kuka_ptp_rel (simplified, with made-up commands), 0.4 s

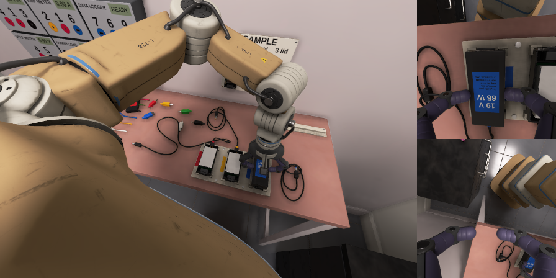R joints 135 35 -112 131 -70 30 55, 290 -236 205, 0 0 -100, -64 77 0, 27, tips 0 -22 130, 0 21 130. L joints 94 11 -107 99 -66 -1 115, 359 79 28, 3 -13 -99, -45 88 -13, 44, tips 0 31 129, 0 -29 128. Torso joints 602. Base. Head 42 54. Camera 68 48 525, 44 39 -81, 67 -74 0

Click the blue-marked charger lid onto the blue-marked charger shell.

R: PTP_REL {A1 0.21, A2 0.22, A3 0.25, A4 0.78, A5 0.10, A6 -0.03, A7 0.67}
R: GRIP(26.8)
L: PTP_REL {A1 1.76, A2 0.51, A3 1.57, A4 1.96, A5 -1.63, A6 1.14, A7 1.60}
L: GRIP(28.1)
